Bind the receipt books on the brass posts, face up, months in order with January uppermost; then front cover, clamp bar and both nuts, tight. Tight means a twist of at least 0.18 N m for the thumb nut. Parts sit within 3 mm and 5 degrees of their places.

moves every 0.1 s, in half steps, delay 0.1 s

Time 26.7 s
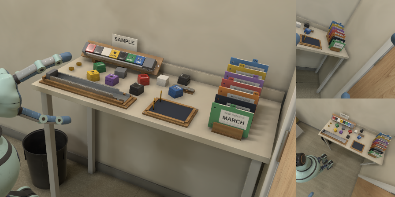C530 R457583406575507566566498425142t500418647i571541647m429541647e400534438

hold
B501498500
B505494500
B511487500
B516481500
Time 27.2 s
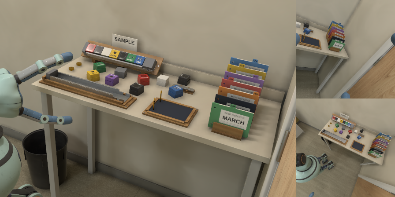C530 R458583406575506566566498425142t500418647i571541647m429541647e402534438

B520475500
B523471500
B526468500
B527467500
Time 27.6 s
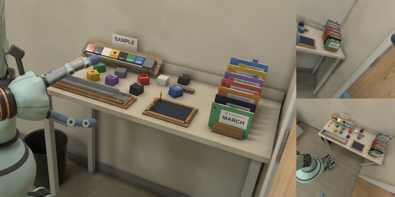C530 R473583404575507566566498425142t500418647i571541647m429541647e415534437

B528465500
B528466500
B526468500
B524471500
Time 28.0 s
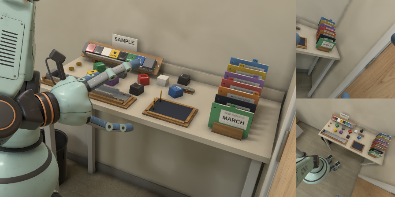C530 R492583402575507566566498425142t500418647i571541647m429541647e434534435

B520475500
B516480500
B511487500
B506493500
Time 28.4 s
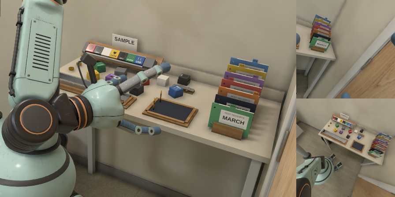C530 R506583401575507566566498425142t500418647i571541647m429541647e448534433

hold
hold
hold
hold
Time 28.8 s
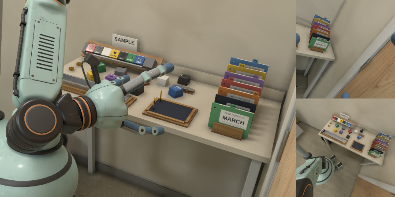C530 R506583401575507566566498425142t500418647i571541647m429541647e450534433

hold
R533516546493476517500t500512500i490494500m510494500
R567530593487454534500
R577540617479444543500t500510499i491495499m509495499
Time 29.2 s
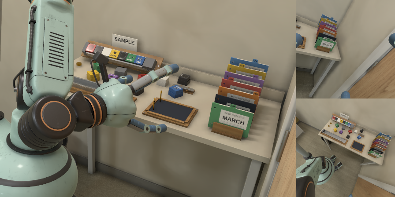C530 R511585408566515574575501433134t500425647i565537647m435537647e452534434

R566544621475442545500t500507499i491495499m509495499
R551546620469442545500t500506500i490495500m510495500
R539546618464444542500t500505500i490494500m510494500
R531546612457446541500t500506500i489494500m511494500
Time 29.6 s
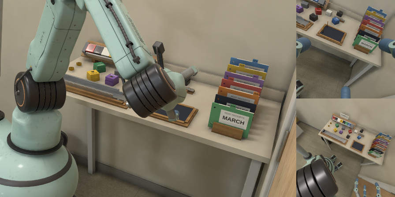C530 R522596434519546587593520468109t500435647i553531647m447531647e463535444

R522546605452448538500t500507500i490494500m510494500
R516544594447452531500t500508500i490494500m510494500
R513542585445454524500t500508500i490494500m510494500
R513538574441456519500t500509500i490494500m510494500
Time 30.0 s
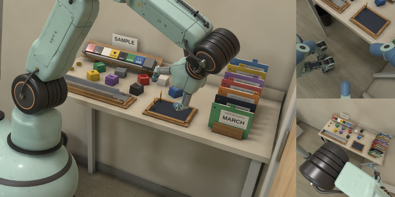C530 R526607455473574562592539494085t500444647i541524647m459524647e471536457

R514536565438458511500t500509500i490494500m510494500
R520532557437460503500t500511500i490494500m510494500
R522526551439462496500t500512500i489494500m511494500
R529522547439464490500t500512500i489494500m511494500
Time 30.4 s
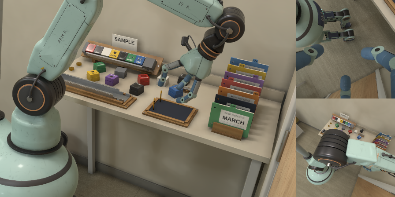C530 R529615467455589512589545502058t500456647i529517647m471517647e473538469

R535518545443466484500t500512500i489494500m511494500
R541516545446466479500t500512500i495497500m505497500
R543512544448466474500t500512500i495497500m505497500
R546508547453466470500t500512500
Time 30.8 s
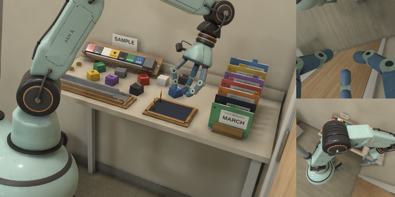C530 R537619475470588463593536509032t500472647i519511647m481511647e474540481

R550506552457464468500t500505498i490494496m510494496
R552504556463464466500t500504500i498499500m502499500
R551506560466464465500t500507497i491495495m509495495
R547506562471464466500t500516494i484490490m516490490
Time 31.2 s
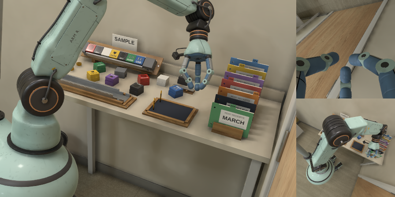C530 R549619486504575434595518526017t500481646i513508645m487507645e474543490

R544510565473464467500t500500501i504502502m497502502
R538514567477464470500i509505505m491505505
R534516566480464473500
R530520568485464476500
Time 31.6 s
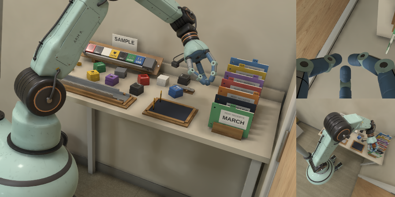C530 R559621500538556427587504548015t500483646i513507646m487507646e474546499

R525522565488464479500
R520526563488466483500
R514530559490468484500
R512534551492470488500
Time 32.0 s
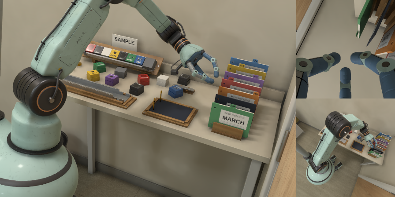C530 R565626514563542435572498569020t500482647i515509647m485509647e474550506

R510536545492472490500
R506536542494476494500
R504536537496478495500
R504536528497482497500
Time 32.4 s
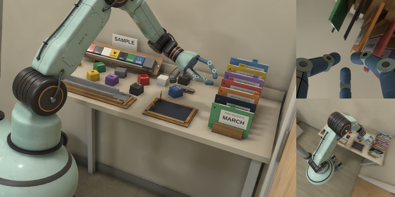C530 R568633525578534447557497582020t500482647i515509647m484509647e475554511

R504536522497484497500
R504534518497486499500
R504530511497488499500
R503528508498490501500
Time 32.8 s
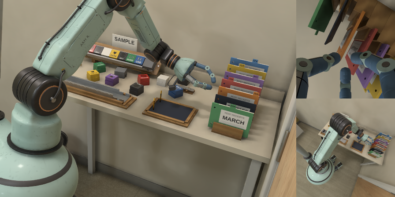C530 R569641530584531455548498588020t500482647i515509647m484509647e477557514

R504526505498492501500
R505522502498494501500
R506518500498496501500
R506516498
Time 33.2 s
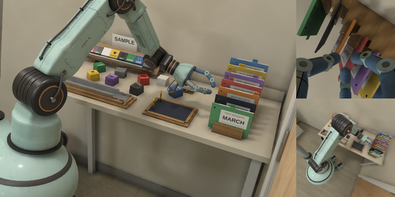C530 R570646531586531459543500590020t500482647i515509647m484509647e478560516

R506512498
R504506499
hold
hold
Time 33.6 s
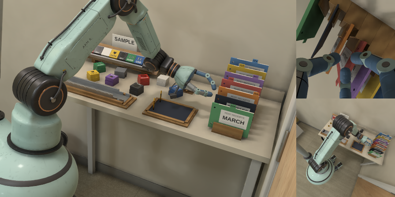C530 R571648530586531460542500591020t500482647i515509647m484509647e480561516

R504506492
R510512481
R522516477
R530516477
R528514482
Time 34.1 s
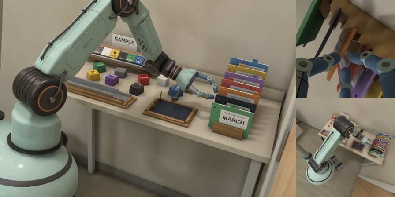C530 R573650527586531460542500591020t500482647i515509647m484509647e482562515

R521508488
R511504494
hold
hold
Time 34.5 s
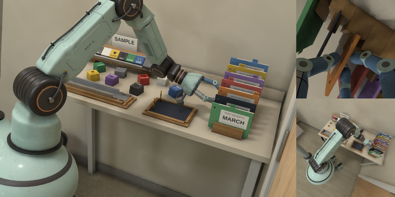C530 R578652525586531460542500591020t500482647i515509647m484509647e485564515

Rt500505500i495498500m505498500
hold
Rt500505500i495497500m505497500
Rt500505500i495497500m505497500
Rt500501500i495497500m505497500
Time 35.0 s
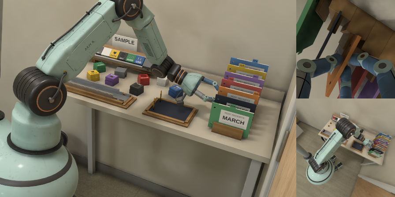C530 R578652524586531460542500591011t500486647i511507647m488507647e485564515

Rt500500499i500499499m506496499
Rt500502499i498498499
Rt500514493i486491491m513492491
Rt500524487i475485481m522486481
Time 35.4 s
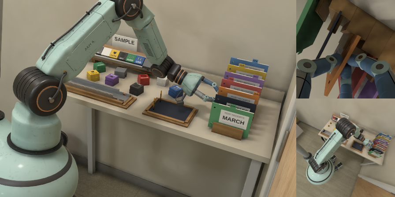C530 R578652524586531460542500591007t500486647i509506647m493505648e485564515

Rt500530481i469481472m529481472
Rt500528481i471481473
Ri471481473m527481474
Rt500527482
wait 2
R487488507
R470474513
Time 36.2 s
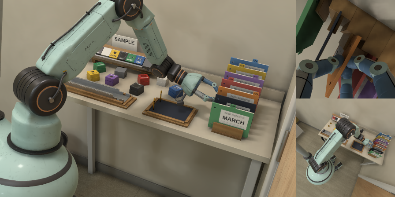C530 R578652524586531460542500591001t500489646i505505645m495505646e485564515

R445464524
R425462535m529481473
R405466544m529481472
R401476545498500501500
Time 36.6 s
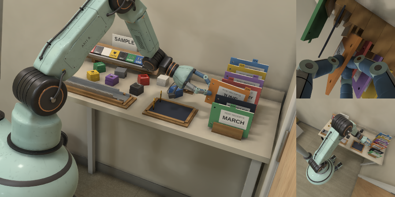C530 R567646529586531460542500591001t500489646i505505645m495505646e477558515

R415484536493500505500
R437492525484498508500
R448498514471496514500
R448502508457494524500
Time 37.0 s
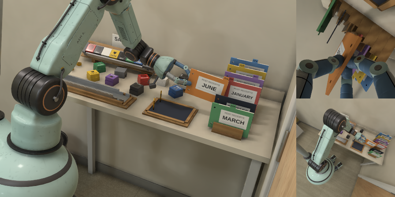C530 R549642537586531459541507591001t500489646i505505645m495505646e468554517

R446506504441492531500
R451510498432490535500
R458510496435492533500
R463510496439492532500
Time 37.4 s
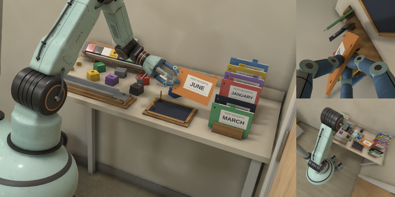C530 R538643538582531452529550582001t500489646i505505645m495505646e464555520

R464510496441492531500
R464510496441492531500
R464512496441492531500
R463514496441492531500
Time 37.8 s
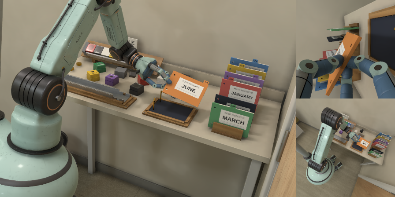C530 R530645536578527444508585552001t500489646i505505645m495505646e463558524

R465516497448492527500
R470522498459494521500
R477528500473496514500
R482532502487500507500
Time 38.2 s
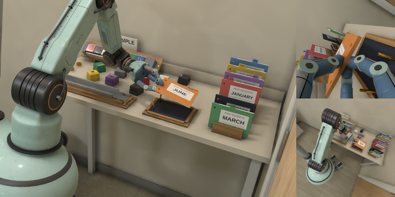C530 R522648536577520439486598516001t500489646i505505645m495505646e461562530

R487528505
R493522505500500500500
R496514501
hold
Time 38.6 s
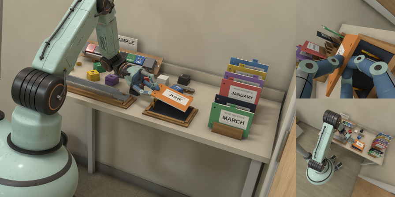C530 R519654536576519438483598510001t500489646i505505645m495505646e461567534

R500500500
hold
hold
R503504501498502501500
R504506501496504501500
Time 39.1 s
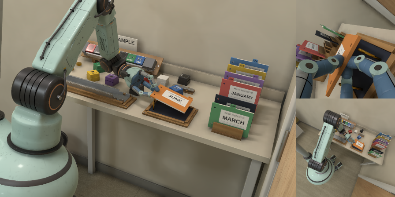C530 R519655536576519438483598510001t500489646i505505645m495505646e461568534

R504508501498504501500
R502510499
R500510500
R500510500
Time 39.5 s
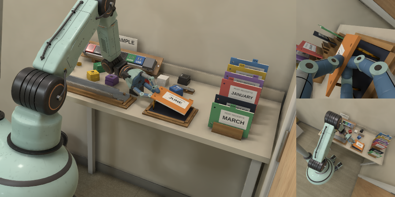C530 R519657536575519436483598509001t500489646i505505645m495505646e462570535

R500510500
R500512500
R500514500
R500514500
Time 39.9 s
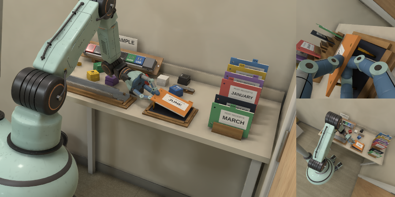C530 R519659536575519436483598509001t500489646i505505645m495505646e462571536

R500510500
R500504500501500502500
hold
hold
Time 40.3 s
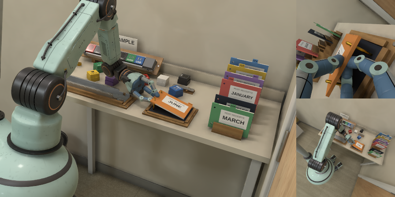C530 R519661537574520436482598509001t500489646i505505645m495505646e463573537

Rt500514492i484490488m516489488
Rt500501500i499500500m501500500
Rt500498500i502501500m498501500
Rt500496500i503502500m497502500
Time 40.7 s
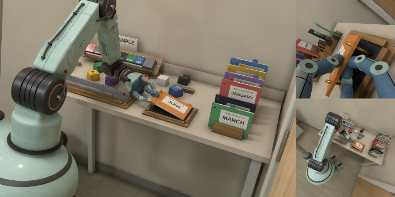C530 R519661537574520436482598509004t500488647i507506646m494506646e463573537

Ri503501499m497501499
hold
Rt500501500
hold
R496502501505498502500t500498500i504502501m494502501
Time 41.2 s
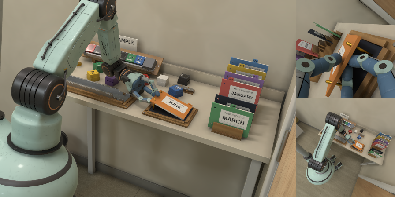C530 R519661536574520436482598509010t500485647i510508645m491508646e463573537

R489506506513496506500t500497500i505501501m494501501
R487510507519496510500t500497500m495501501
R491512503518494515500m497500500
R496512501514492516500i502500500
